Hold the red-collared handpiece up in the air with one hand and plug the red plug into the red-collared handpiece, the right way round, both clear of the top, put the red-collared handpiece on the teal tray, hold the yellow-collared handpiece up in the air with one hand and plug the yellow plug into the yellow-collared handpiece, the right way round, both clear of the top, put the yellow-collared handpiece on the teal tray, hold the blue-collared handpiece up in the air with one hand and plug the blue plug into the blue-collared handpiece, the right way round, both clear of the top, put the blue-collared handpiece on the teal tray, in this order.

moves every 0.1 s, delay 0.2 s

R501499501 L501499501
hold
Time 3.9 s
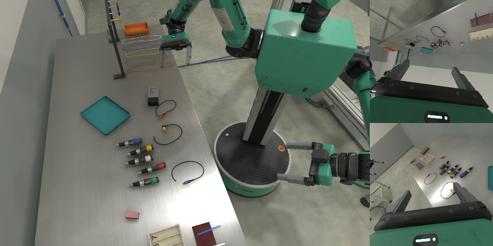C552 R487651449495549413406528521110e518560438 L573656340425553539454500411110e681683349

R500500500
hold
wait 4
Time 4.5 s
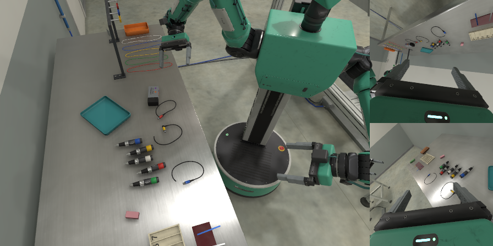C552 R486651449495549413407528521110e518561437 L573656340425553539454500411110e681683349

R502498502
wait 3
R494495507502505500460e509495502
R487491513505511500460e519489504
R481485519507516501460e523492495
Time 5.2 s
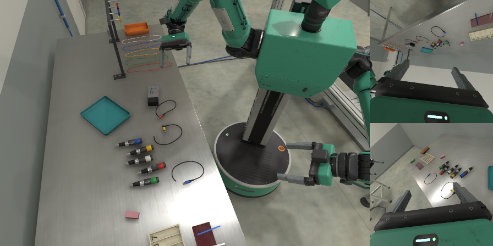C552 R487651449495549413407528521110e518560438 L573656340425553539454500411110e681683349

R478479522508520502460e524499482
R475470524509524503468e530504471
R473461525509527504500
R477453523508527505500
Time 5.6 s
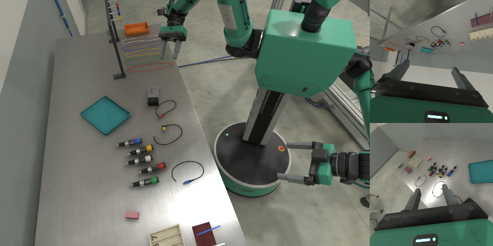C552 R479645457476557421414525544046e527557436 L573656340425553539454500411110e681683349

R482448519506526507500
R488445512505524508500e535527455
R493443505504523509500
R497443497503521509500e530540452
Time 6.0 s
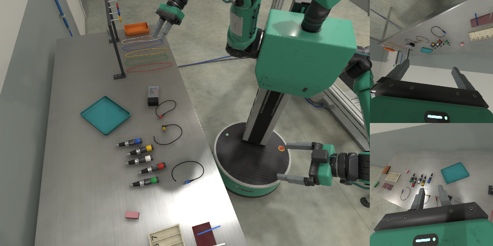C552 R469626466445562444437512576034e542562422 L573656340425553539454500411110e681683349

R502445491503520509500e513555448
R506448484502520509500e499569446
R508452477502520509500e489576452
R511457471502521509500e485582459
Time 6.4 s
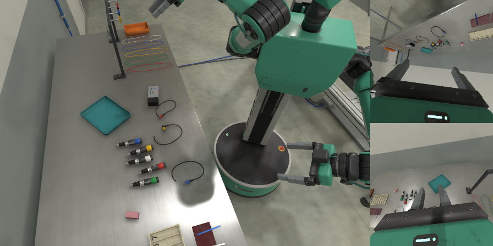C552 R468601465423555469463501593034e552579402 L573656340425553539454500411110e681683349

R513462467502523509500e483583468
R513471466502525510500e483583477
R513480468502527510500e486578485
R511488472502528511500
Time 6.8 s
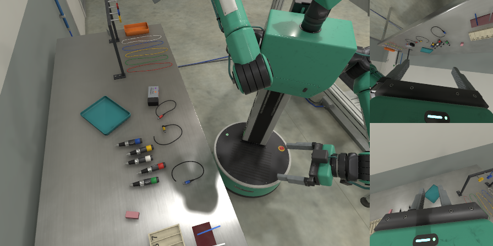C552 R473582452411545497495496600034e547611385 L573656340425553539454500411110e681683349

R509493478502528512500
R507498485502527512500
R506500490503527513500
R507500494504527514500e476550511
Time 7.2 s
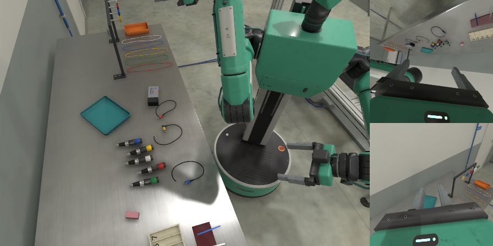C552 R477577440410532531531496595034e541641381 L573656340425553539454500411110e681683349

R507501497504526515500
R509500499504525516500
R509500500505525517500
R510500501505524517500
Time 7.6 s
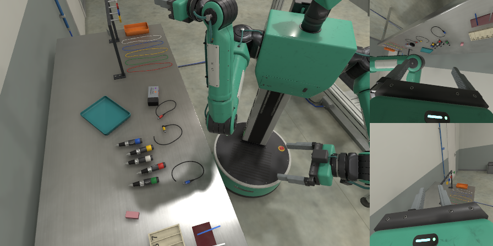C552 R480577435425512565566502575034e530662385 L573656340425553539454500411110e681683349

R511500501506523518500
R513500501507523518500
R513500501507522518500
R514500500508522519500e459514537
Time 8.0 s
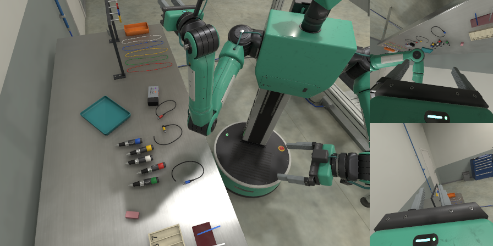C552 R485577435458488590588520544034e513675396 L573656340425553539454500411110e681683349

R515501499508522519500
R515501498509522519500
R515502497509522519500
R515503496509521519500
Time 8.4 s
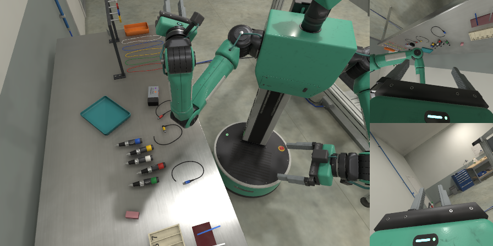C552 R490578434495470595589542518034e496682412 L573656340425553539454500411110e681683349

R515504494510521519500
R515505493511521519500
R514506492511521519500
R513507491510521519500
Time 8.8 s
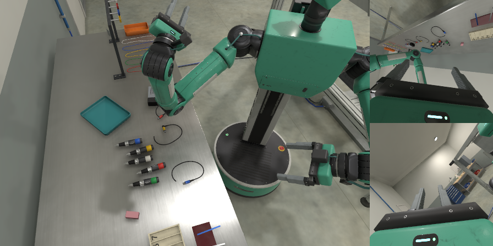C552 R496580432534461585576565499034e482682429 L573656340425553539454500411110e681683349

R512509490510521519500
R510511490510521519500
R509512490510521520500
R507513490510521520500
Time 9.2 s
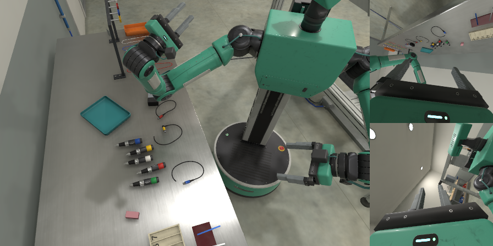C552 R501583427569463562553584491034e471678448 L573656340425553539454500411110e681683349

R505515490510521520500
R504516490509520520500
R503517490509520520500
R502519491509520521500e491468542
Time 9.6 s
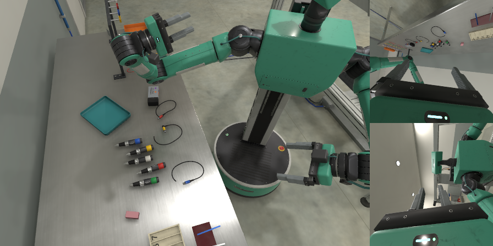C552 R503590423593480532523597494034e463670466 L573656340425553539454500411110e681683349

R500521492508520522500e494468543
R499521492507519522500e497471532
R498523491507519523500e499475525
R496526490507519523500
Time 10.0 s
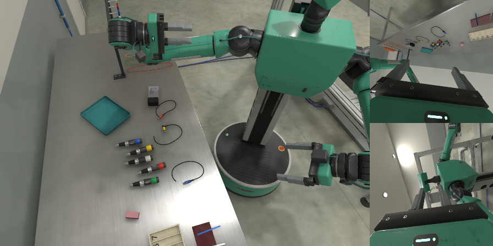C552 R503599418600508502492600505034e460657485 L573656340425553539454500411110e681683349

R495527489508518523500
R494530487508518523500
R493533483508518523500
R492538480509518523500
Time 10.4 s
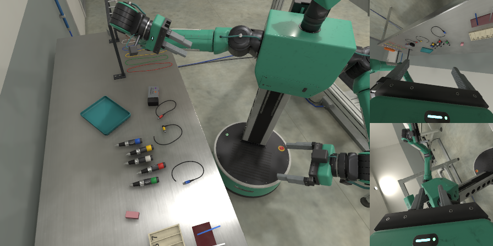C552 R501609414591538481466592520034e460648495 L573656340425553539454500411110e681683349

R492540476510518522500
R491543473511518521500
R491546470511518520500
R493547470510518519500
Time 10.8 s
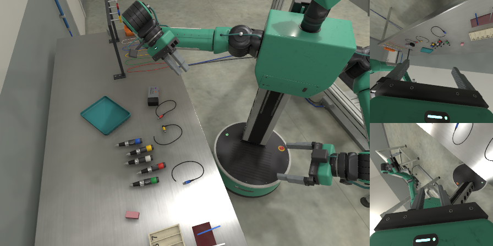C552 R497627405561572467445569547034e460647494 L573656340425553539454500411110e681683349

R495547471510517519500
R495548472509516518500
R495548473508516518500
R495550476508515518500
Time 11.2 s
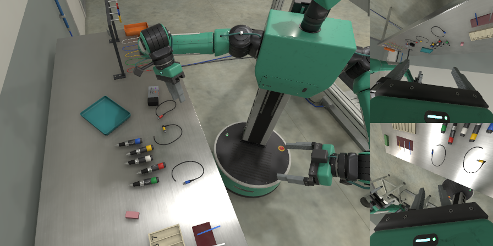C552 R493647391529591469444542571034e459652482 L573656340425553539454500411110e681683349

R495550479507514519500e503507475
R492552482505514520500e504506478
R490551487504513521500e505512479
R487551491503511521500
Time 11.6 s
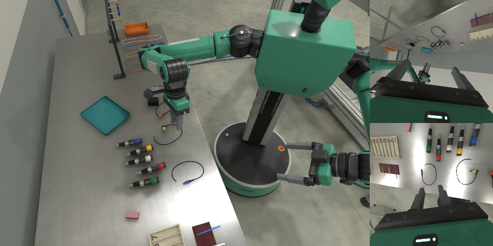C552 R490670380497597477454518587034e460657470 L573656340425553539454500411110e681683349

R485547495502509519500
R484543497501505512500
R485538496
R486534496500500501500
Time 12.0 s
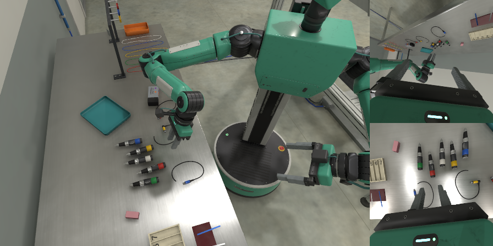C552 R484691375465592485466502594034e462662464 L573656340425553539454500411110e681683349

R487530496
R490525497
R493519498
R496510499
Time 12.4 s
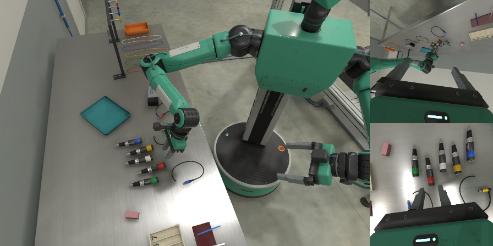C552 R478706374461591486468500595034e463667466 L573656340425553539454500411110e681683349

R499502500
hold
hold
R499512498
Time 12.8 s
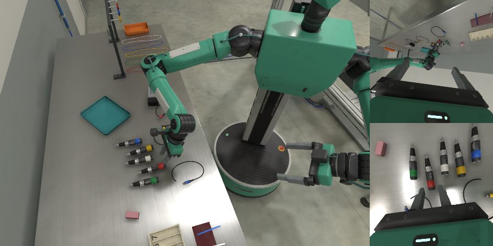C552 R475713373461591486467500595034e463668467 L573656340425553539454500411110e681683349

R496525496
R493531495
R491528495500500501500
R492521498
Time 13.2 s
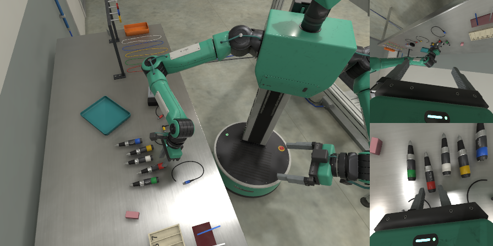C552 R474719372461591486468500595034e463670467 L573656340425553539454500411110e681683349

R495512499
R498505500
hold
hold
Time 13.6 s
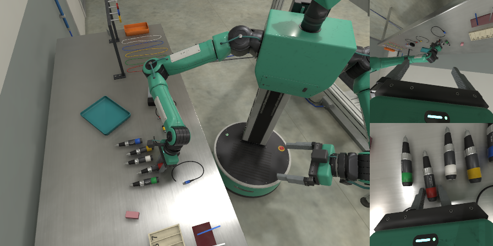C552 R470729370460591487468500595034e464673467 L573656340425553539454500411110e681683349

hold
hold
hold
R501498500
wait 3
R501499500500500500466 L502499501500500500460
L502499501500500500460
L501499501500500500460
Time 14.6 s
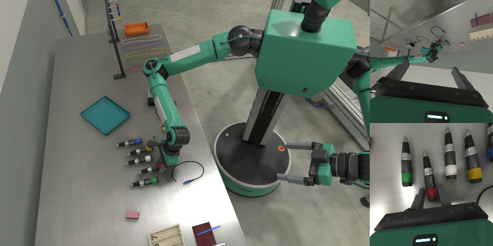C552 R470729370460591487468500595034e464673467 L573656340425553539454500411110e681683349

L501499501500500500470
hold
hold
R503489501 L498500500499502503500
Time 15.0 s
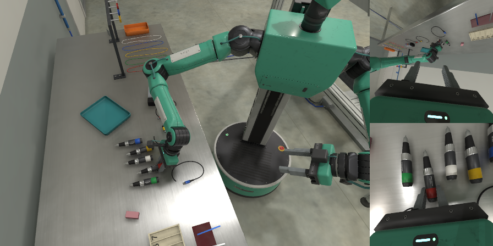C552 R470729370460591487468500595025e464673467 L573656340425554539454500411052e681683349

R505473502 L491503500497504507500
R505464502500496500500e496487500 L484505501495507511500
R506467502500489500500e495484504 L481506502494509513500
R506472501500483500500 L479506502494509514500
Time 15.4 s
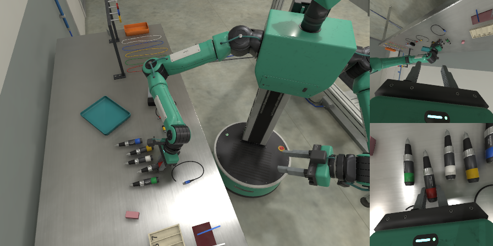C552 R471724370460591487467500595025e464672467 L571657340424551540451496413052e679684349

R507475501500481500500 L478507501494509514500
R508476501500481500500 L479507501493509514500
R509476502500481501500 L479506501493509515500
R511476502500481501500 L479506502494510515500
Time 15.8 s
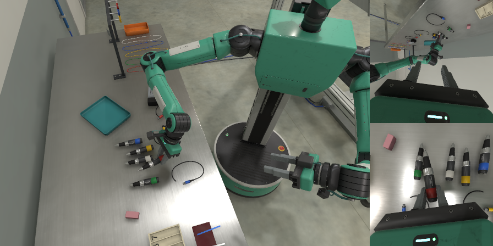C552 R473712370465591478447500585025e462665471 L561660340421539547442478422052e671690353

R511477503500482500500 L480506502494510514500
R513478504500481500500 L480507502494509514500
R514478505500481500500 L480507501494509514500
R515479505500481500500 L480506502493510514500
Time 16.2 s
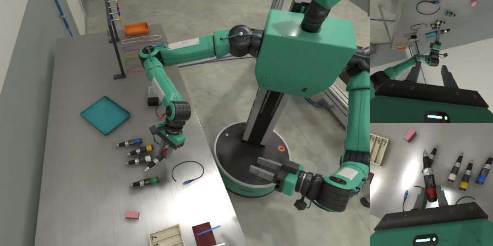C552 R477702371472591469425500567025e460660475 L552663340421526556438457434052e661694356

R515480505500481500500 L480506502493510514500
R516480505499481500500 L480506503494509514500
R517480506499481500500 L480507504494509515500
R518482507500481500500 L480506506493509515500
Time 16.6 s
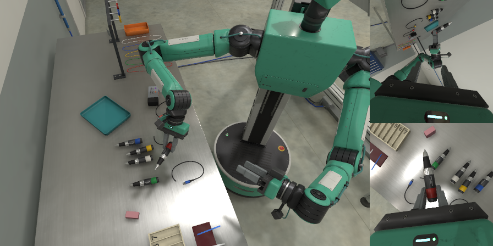C552 R482695372481591464411499546025e460657480 L543666341425517564440441446052e649694359

R519482507500481500500 L480505507493509514500
R519481507500481500500 L481504510494509514500
R518482507500481500500 L483503513494510514500
R518482507500481500500 L486502516494509513500
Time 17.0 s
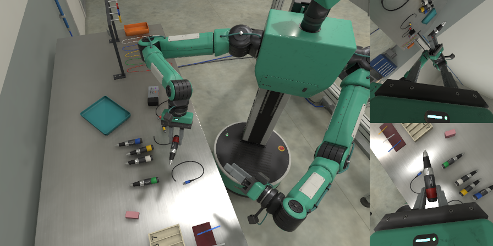C552 R489687375492591459402500518025e459654483 L534669342432507573449424460052e636689362

R519482507500481500500 L489500516494507512500
R520482506500482500500 L494499513496505508500
R521483502500481500500
R521486497500481500500
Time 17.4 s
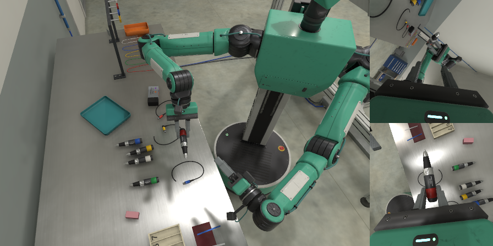C552 R497679378506591459401500485025e459652484 L526671349443500582463411475052e625683365

R521489492500481500500e501503477 L502499500500500500500
R520492488500483500500e501504475
R517495485500487500500
R513497488500491500500
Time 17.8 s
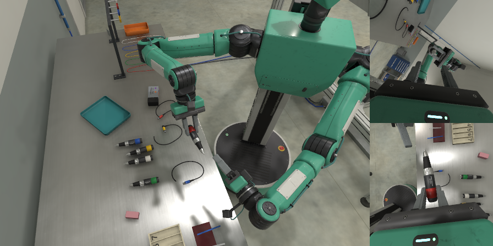C552 R505673377516591462408500461025e459653477 L525671350445500584464410477052e624682366

R506498495
R502498500
hold
R501498501499500500500
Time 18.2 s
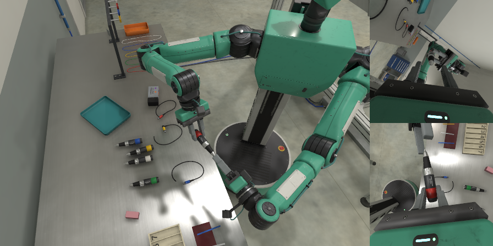C552 R511672372523591466416500445025e460654469 L525671350445500584464410477052e624682366

L502499501
hold
L498499507
L492499517
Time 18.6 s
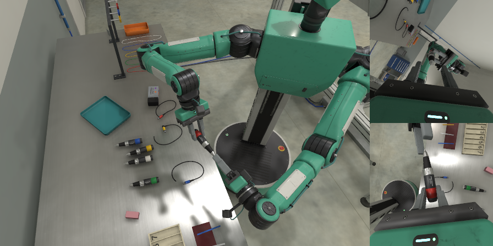C552 R511672372523591465416500445025e460654469 L525671350445500584464410477052e624682366

L485498526
L481498532500500501500e492507511
L481498532e495504507
L486499525e497502504
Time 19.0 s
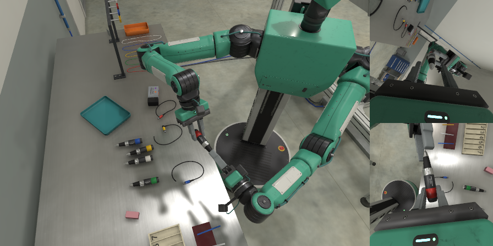C552 R511672372523591465416500445025e460654469 L521671356445500584464409477052e622685368

L492500515500499500500
L498499507
hold
hold
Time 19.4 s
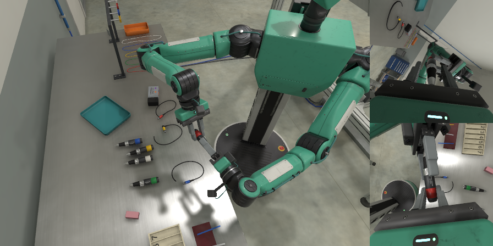C552 R511672372523591465416500445025e460655469 L514671367445499583465409476052e621688371

hold
hold
hold
L503498501
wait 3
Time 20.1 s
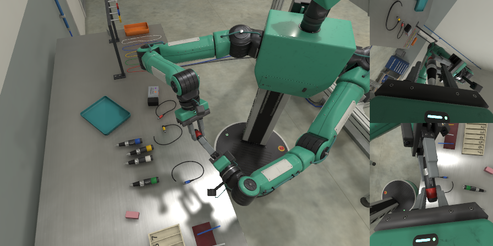C552 R511672372523591465416500445025e460655469 L514670367445499583465409476052e621688371

L502498501500500500460
L502498501500500500460
L502499501500500500460
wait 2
L501499501500500500460
L502498501500500500471
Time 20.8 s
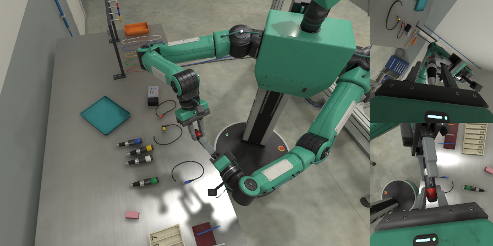C552 R511672372523591465416500445025e460655469 L514670367445499583465409476051e622688371

hold
hold
hold
R502499500500500500510 L501499502
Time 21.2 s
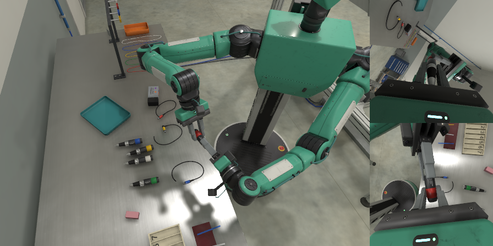C552 R511672372523591465416500445025e460655469 L514670367445499583465409476025e622688371

R502499500500500500509
hold
R501499501 L502498501
R497499507
R489500520500501501500
